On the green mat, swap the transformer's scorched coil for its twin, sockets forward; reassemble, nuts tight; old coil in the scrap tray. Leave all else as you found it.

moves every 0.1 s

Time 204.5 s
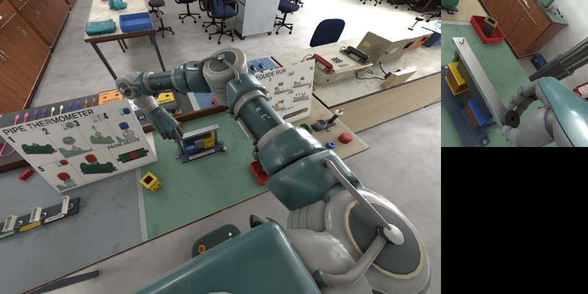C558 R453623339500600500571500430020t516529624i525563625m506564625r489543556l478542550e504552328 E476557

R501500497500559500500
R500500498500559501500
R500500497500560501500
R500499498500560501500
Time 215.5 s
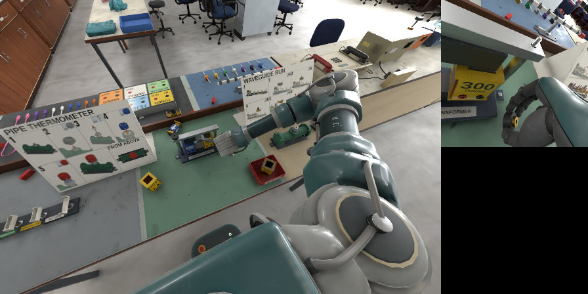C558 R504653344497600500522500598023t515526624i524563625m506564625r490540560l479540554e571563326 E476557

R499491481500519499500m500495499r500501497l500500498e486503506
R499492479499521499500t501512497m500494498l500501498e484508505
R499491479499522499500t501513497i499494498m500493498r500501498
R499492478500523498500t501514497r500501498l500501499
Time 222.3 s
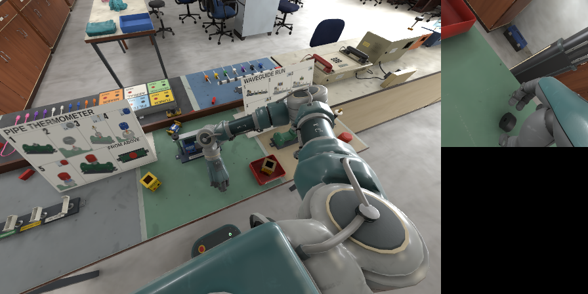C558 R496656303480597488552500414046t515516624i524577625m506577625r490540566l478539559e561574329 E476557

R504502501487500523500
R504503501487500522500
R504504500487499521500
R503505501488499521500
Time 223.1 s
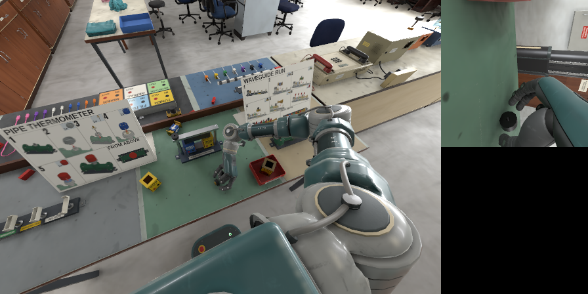C558 R497659304435566461551500414046t515516624i524577625m506577625r490540566l478539559e577581319 E476557

R499500499499500502500
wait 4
R500500498
hold
hold
R500500498
hold
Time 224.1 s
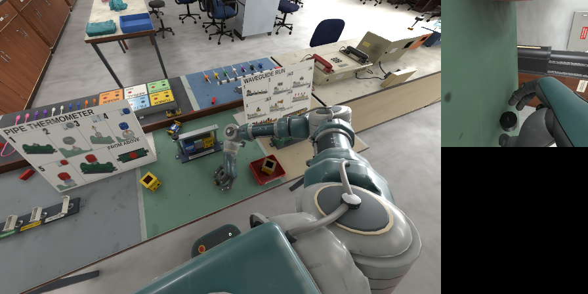C558 R497659304435565461551500414046t515516624i524577625m506577625r490540566l478539559e577582318 E476557

hold
R498500499t500503500i499497500m500498500
R498501499t500505500i499495500m500495500
R498501499
Rt499504500i500496500m500495500
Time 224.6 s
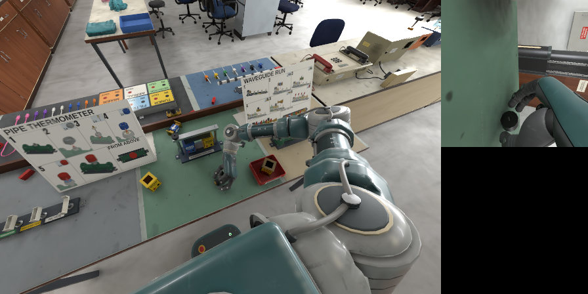C558 R497659304435565461551500414038t516520624i523573625m506573625r490540566l478539559e577582319 E476557

Rt499504500i500496500m500495500
Rt500504500i500496500m500495500
Rt500504500i500496500m500495500
Rt500504500i500496500m500495500
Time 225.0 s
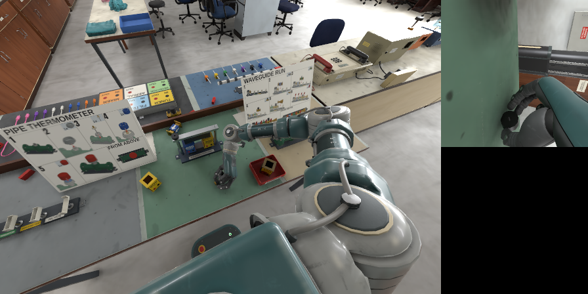C558 R497659304435565461551500414028t515524624i523568625m506567625r490540566l478539559e576582319 E476557

Rt500504500i500496500m500495500
R499498499501500499500t500499500i500496500m500498500
R499495499504500494500t500503500i500499500e498491505
R499491499508500487500t501509498i500498499m500497498r500500498l501501499
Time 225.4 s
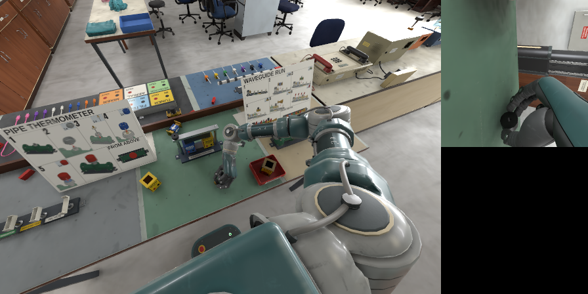C558 R497659304437568462551500414026t515524625i524565626m506565626r490540566l478539559e576581319 E476557

R498489499510500483500t501516496i499496499m500495498r500500497l501501497
R497491499511500481500t501516495i499494498m499494497
R496494499512500480500t501514496i499492498m499492497r500500497l501500497
R495496500513500478500r500500497
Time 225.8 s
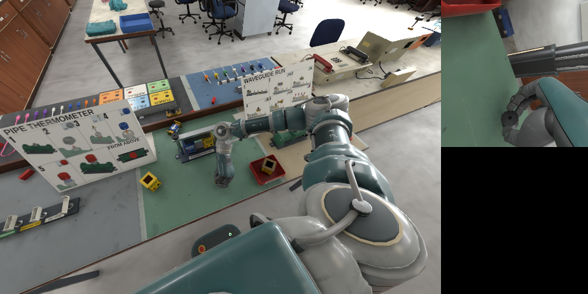C558 R497656304456586474551500414022t515528624i524566625m506565625r490540563l479540556e572576324 E476557

R494497500513500477500l501500498
R493497500514500477500m500493498r500500497l500500498
R493497499514500477500
R493497499514500476500r500501497l500500498
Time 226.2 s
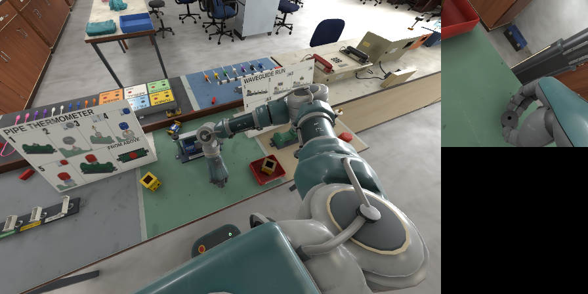C558 R496655305486599492552500415022t515528624i524566625m506564625r490540560l479540554e559573329 E476557

R493498500514501476500e453495511
R494500500514501477500e452496508
R495501499514500478500r500501498l500501499e453497505
R495502498513500478500
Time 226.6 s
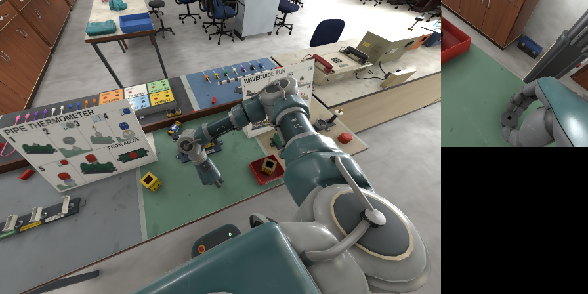C558 R495655307518598511552500414022t515528624i524566625m506564625r490541557l479540552e540571333 E476557

R495504497512500479500
R496505496512500480500t501513497r500501499l500501499
R497506496511500482500
R497505497510500484500
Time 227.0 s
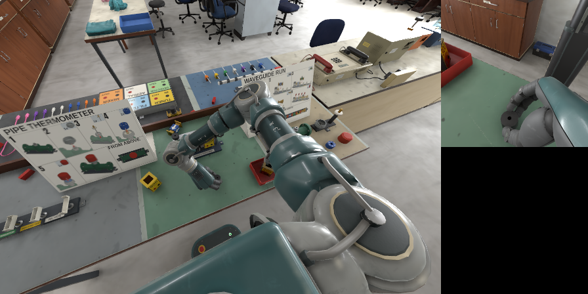C558 R495657306544586527552500415022t515528624i524565625m506564625r490542556l478541551e523574331 E476557

R498503498506500490500
hold
hold
hold
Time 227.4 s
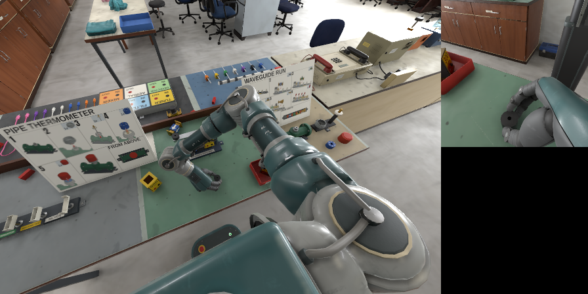C558 R495657307551580531552500415022t515528624i524565625m506564625r490542556l478541551e518576330 E476557

hold
R499501498
R499502498
R500503499
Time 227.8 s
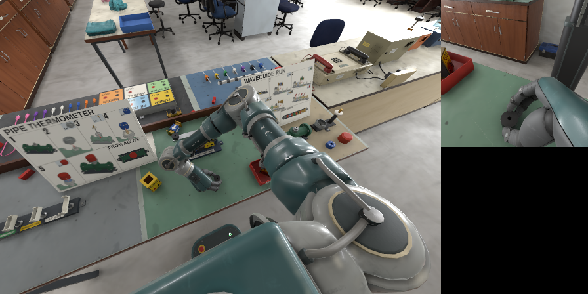C558 R495658306551580531552500415022t515528624i524565625m506564625r490542556l478541551e518576330 E476557

R500503499
R500503499
R499503499
hold
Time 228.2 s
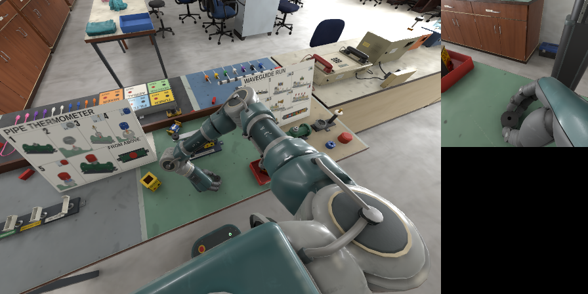C558 R495659306551580531552500415022t515528624i524565625m506564625r490542556l478541551e517577329 E476557

hold
hold
Rt501507499i499496499m500497499
Rt500501500i500500501m500499500
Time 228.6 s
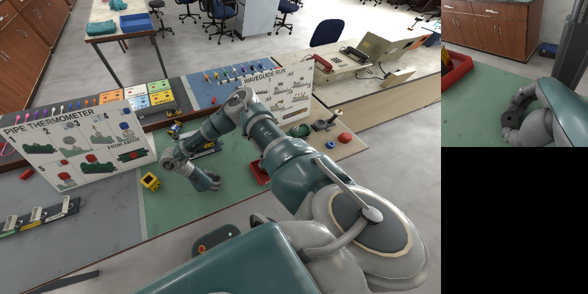C558 R495659307551580531552500415023t515527624i524565625m506564625r490542556l478541551e517577329 E476557

Rt500499500i500501500m500501500
Rt500499500i500502500m500502500
Rt500498499i500502499m500503500
Rt500498499i500503499m500504500
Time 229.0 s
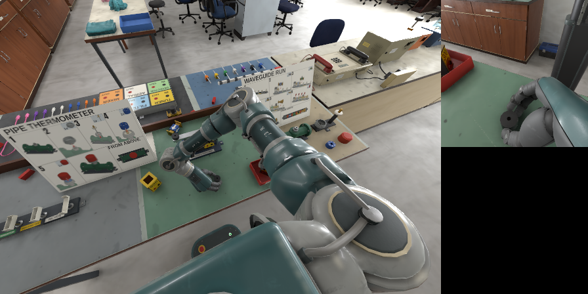C558 R495659307551580531552500415027t515525624i524568625m506565625r490542556l478541551e517577329 E476557

R500500498t500492500i500508500m500512501r500500503l500500502
Rt500493500i500508500m500514500r500499504l500499503
Rm500513500r500497504l501498506
Rt500499500i500502500m500509500r500499505
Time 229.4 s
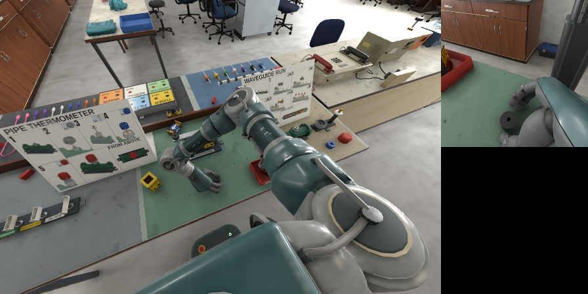C558 R495659306551580531552500415044t515518624i524576625m506579624r490540560l478540555e517577329 E476557

Rl500500503
Rm499502501r500500504l500500502
R500499499499500502500m499500501l500500502
R501498500496500508500m499499501
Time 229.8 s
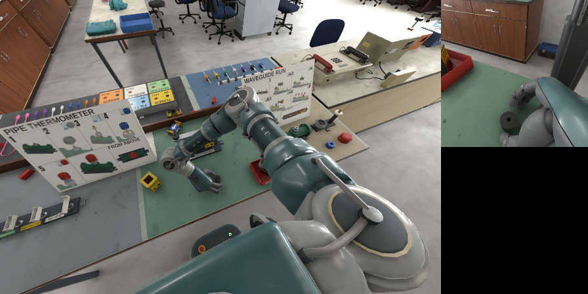C558 R495659306550581530552500415045t515518624i524576625m506581625r490540565l478540559e518577329 E476557

R503498501493500513500m500498501r500500501
R504497502491500516500
R504497502490500517500m500497500
R503498502489500518500m500497499
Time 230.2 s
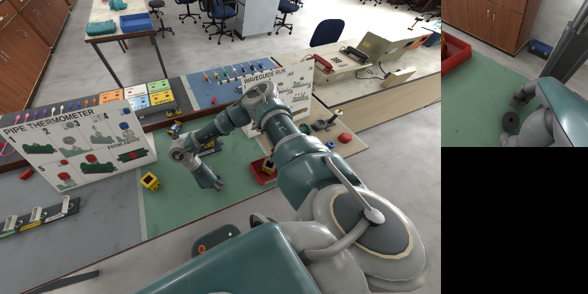C558 R495659307530594519552500414044t515518624i524576625m506578626r490540565l478540559e530574332 E476557

R503499501489500517500
R503500501490500517500m500499500
R503501501491500516500
R503501500491500515500
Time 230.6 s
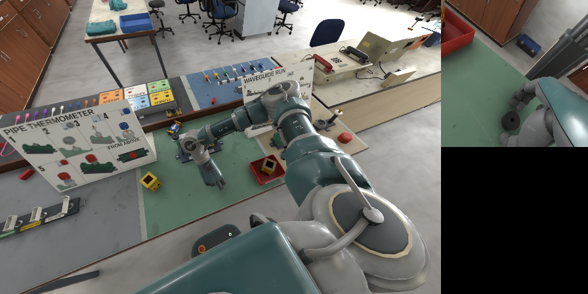C558 R496659307507600505552500414043t515518624i524576625m506576625r490540565l478540559e544573332 E476557

R502501500493500511500
hold
hold
R499500498500500500500
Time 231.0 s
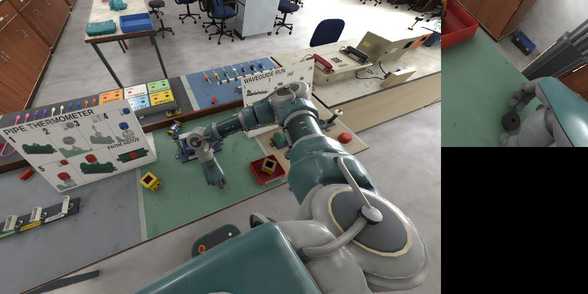C558 R496659307500600500552500414043t515518624i524576625m506576625r490540565l478540559e550574331 E476557

hold
R500499499t500502500i500498500m500497500
Rt500504500i500495500m500495500
Rt500504500m500495500
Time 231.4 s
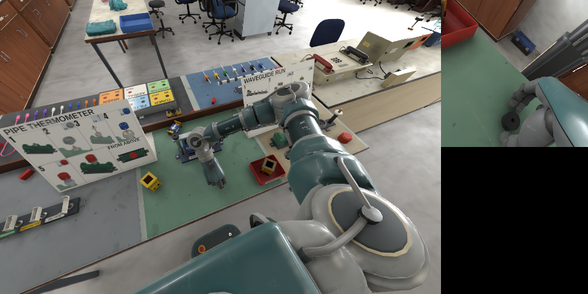C558 R496659307500600500552500414037t515520624i524573625m506573625r490540565l478540559e550573331 E476557

Rt500504500i500495500m500495500
Rt500504500i500495500m500495500
Ri500495500m500495500
Rt500504500i500495500m500495500
